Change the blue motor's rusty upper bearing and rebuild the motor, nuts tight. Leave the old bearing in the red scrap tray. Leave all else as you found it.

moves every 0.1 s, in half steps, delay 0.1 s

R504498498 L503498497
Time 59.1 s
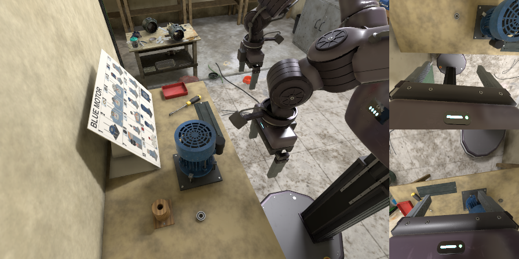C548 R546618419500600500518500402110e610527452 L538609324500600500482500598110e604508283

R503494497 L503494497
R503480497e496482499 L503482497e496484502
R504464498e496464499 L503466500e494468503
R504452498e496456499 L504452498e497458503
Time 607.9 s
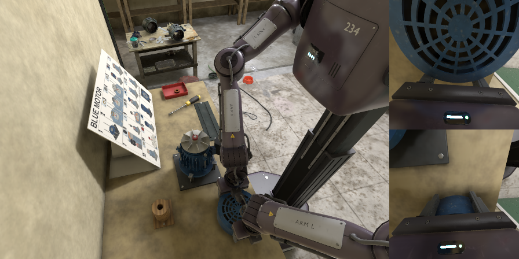C548 R529703338500600501597500525070e525589397 L539703299500600500597500526070e572577261

R508440486 L498442523
R509418484 L498420523
R508398486 L495400523e507454484
R503386491 L489388529e502446486
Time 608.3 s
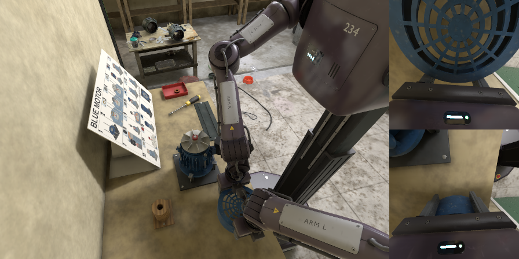C548 R529692338499600501597501526070e520584400 L539692299500600500597500526070e575572257

R497384500 L484386537e494452495
R488388513 L475390550e479458505
R478394523e471426533 L466396562
R473398532e474412533 L461398570
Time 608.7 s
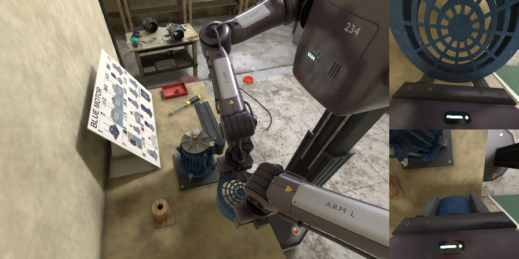C548 R527672340499600501597501525070e513572408 L537672302500600500597500526070e576561254

R470400535e480402533 L458400573
R469404539e488400541 L455406576e437452540
R464410543e496412548 L453412582e431438550
R456430555e499438562 L443432592e420436570
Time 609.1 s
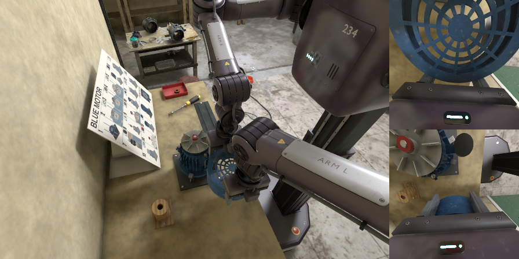C548 R518649353499600500597501525071e508552419 L528649314501600500597499526070e568552259

R449456565e502464571 L438456604e415444590
R443476572 L432476609e417458603
R441486574 L430488612
R441492574 L431492611
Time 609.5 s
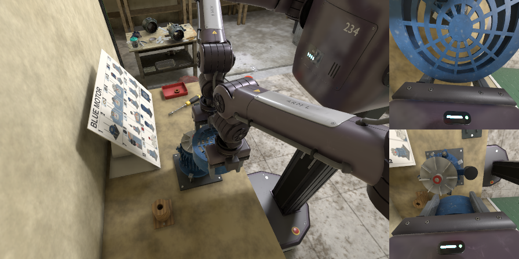C548 R506640370499600500597501525071e508542438 L516640331501600500597499526070e552541275

R445494569 L435494607
R458498554 L446500592
R470506535 L458508573
R488512510 L477514547
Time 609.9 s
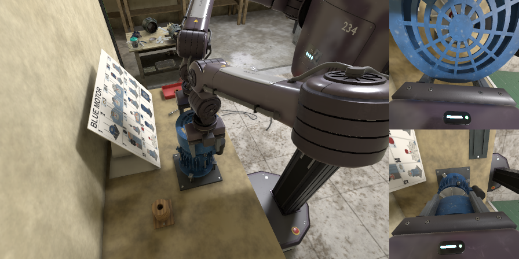C548 R492640388499600500597500525071e512542453 L503640350502600500597498525071e541543293

R501514490 L491516527
R508508480 L498510517
hold
hold
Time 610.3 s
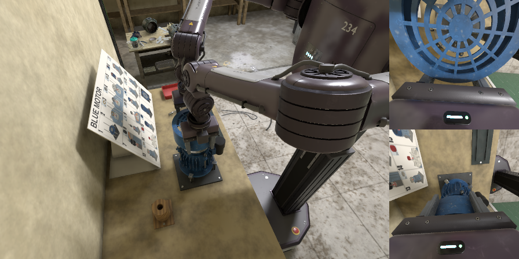C548 R490644392499600500597500525071e512544455 L500644354501600500597499525070e539546298

L498494520
hold
hold
hold
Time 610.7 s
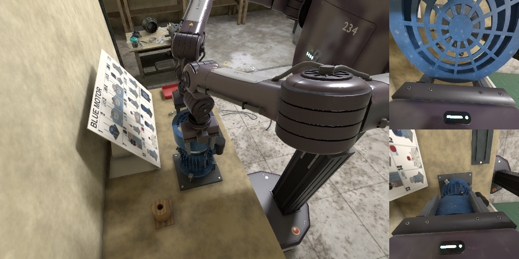C548 R490644392499600500597501525071e512544455 L500644354501600500597499525070e539546298

R509502476 L499502513e495498517
R512512473 L502514510
R512528476e489512471 L502530513
R509542479e489518473 L499544516
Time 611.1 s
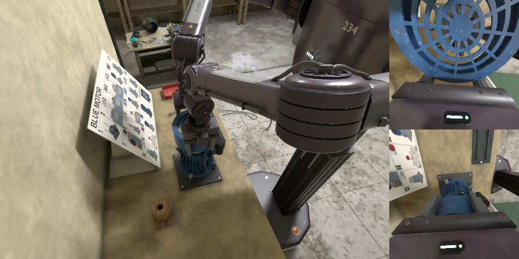C548 R490646392499600501597501525071e512545454 L500646353501600500597499525070e539546298

R508544480e489522471 L498544517
R508538480e491522475 L499538518
R509528481 L499528518
R511520480 L500520517
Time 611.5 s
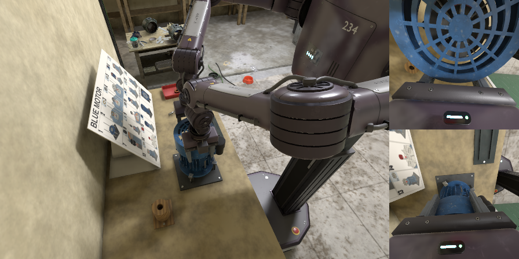C548 R490657391499600501597500525071e510549452 L500656353501600500597499525070e538552300

R509514479 L500514517
R509512479 L499512516
L499508516
L499508516
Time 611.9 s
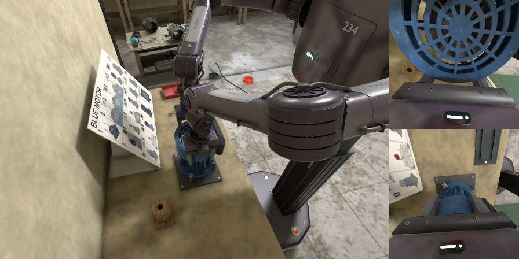C548 R490660392499600500597501525071e510551451 L500660353501600500597500525071e538554301

hold
hold
R505502489 L502500507
R503498500 L504492496
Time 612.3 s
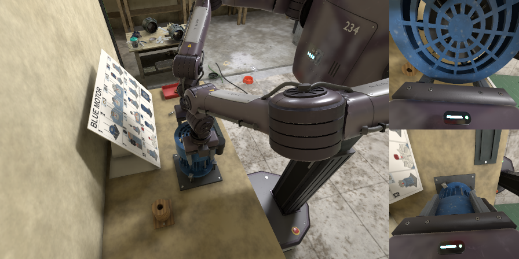C548 R490661392500600500597500525071e510552451 L500661353500600500597500525071e538555301

R499488513 L507474484
R498472526 L509452476
R499442527 L513424471e512450473
R501416525500500500530 L519404468500500500530
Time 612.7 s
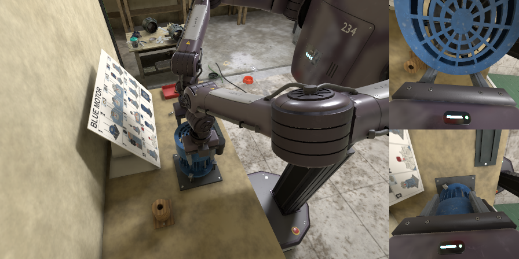C548 R489658394500600500597500525070e511550454 L500656350500600500597500526070e539551297

R514402529e522450540 L534408450
R529398536e531450551 L552426431
R556412542e540464563 L564448418
R579430547e546480565 L573464412
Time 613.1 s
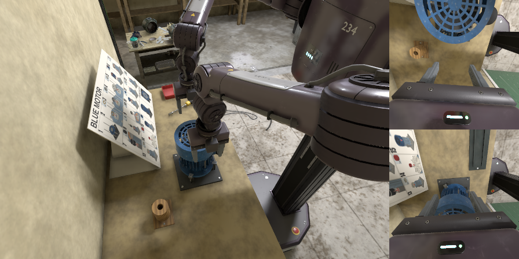C548 R490641400500600499597501525072e517540465 L505639342500600500597500525070e547539284

R581444546e547474555 L577470410
R572454540e544474544 L578470412
R553468528e532486530 L578472409e593474434
R534482516 L575472412e600478441
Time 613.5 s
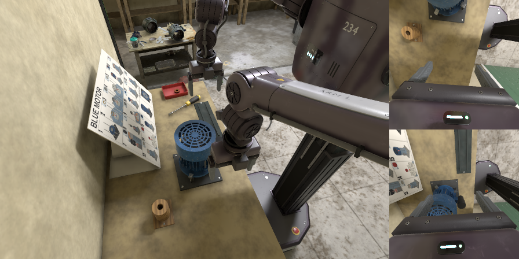C548 R507625411499600499597501525100e528535479 L523629321500600500597500526100e564535265

R517492508 L567474420e598496449
R504498501 L559480432e588508459
L541486451
L525490471
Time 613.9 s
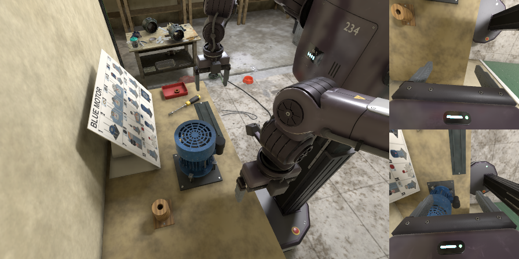C548 R512623413500600500597500525100e531534482 L536624305500600501597500525100e587533253

L514494488
L506498497
hold
hold
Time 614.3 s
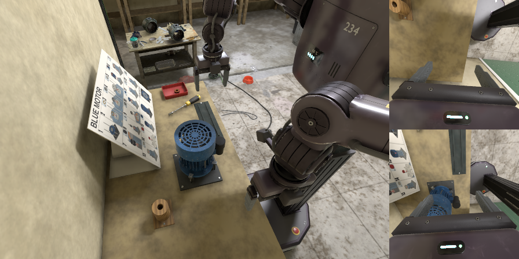C548 R511623413500600500597500525100e531534481 L541623299500600501597500525100e592534251

hold
hold
L503498500
R504498498 L501498499
hold
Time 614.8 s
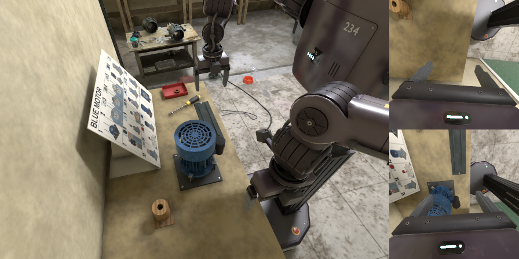C548 R511623413500600500597500525100e531534481 L541623299500600500597500525100e592534251

hold
hold
hold
hold
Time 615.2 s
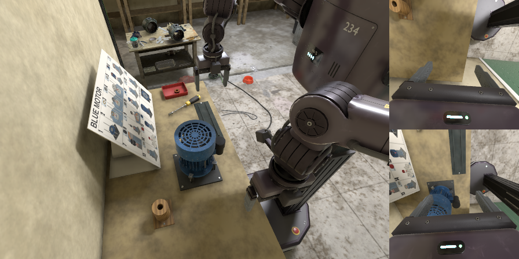C548 R511623413500600500597500525100e531534481 L540623299500600500597500525100e592534251

hold
hold
hold
hold
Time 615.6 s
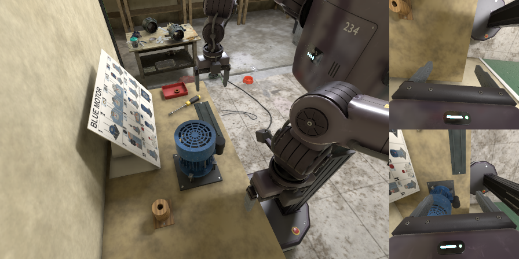C548 R511623413500600500597500525100e531534481 L541623299500600500597500525100e592534251

done
